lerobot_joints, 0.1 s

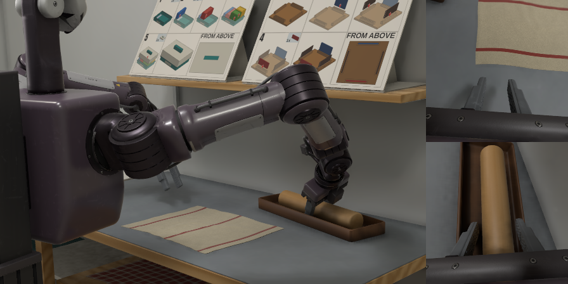R joints -61 129 35 84 -15 23 64, 661 -282 35, 49 44 -75, 86 -37 34, 57. L joints 113 30 -131 72 -43 54 45, 591 130 63, -12 -52 -85, -98 22 0, 33. Torso joints 610. Base. Camera -882 -1075 521, 80 58 -18, 58 -81 -4
{"right_j1.pos": -61.3, "right_j2.pos": 129.4, "right_j3.pos": 35.1, "right_j4.pos": 84.3, "right_j5.pos": -15.0, "right_j6.pos": 22.9, "right_j7.pos": 64.3, "right_grip.pos": 51, "left_j1.pos": 113.4, "left_j2.pos": 29.5, "left_j3.pos": -130.6, "left_j4.pos": 72.4, "left_j5.pos": -43.1, "left_j6.pos": 53.9, "left_j7.pos": 45.3, "left_grip.pos": 30, "t1.pos": 610.4, "forward.pos": 0.0, "left.pos": 0.0, "turn_left.pos": 0.0}

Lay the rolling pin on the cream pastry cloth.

{"right_j1.pos": -61.4, "right_j2.pos": 129.4, "right_j3.pos": 35.1, "right_j4.pos": 84.2, "right_j5.pos": -14.9, "right_j6.pos": 22.9, "right_j7.pos": 64.3, "right_grip.pos": 27, "left_j1.pos": 113.4, "left_j2.pos": 29.5, "left_j3.pos": -130.6, "left_j4.pos": 72.4, "left_j5.pos": -43.1, "left_j6.pos": 53.9, "left_j7.pos": 45.3, "left_grip.pos": 30, "t1.pos": 610.4, "forward.pos": 0.0, "left.pos": 0.0, "turn_left.pos": 0.0}
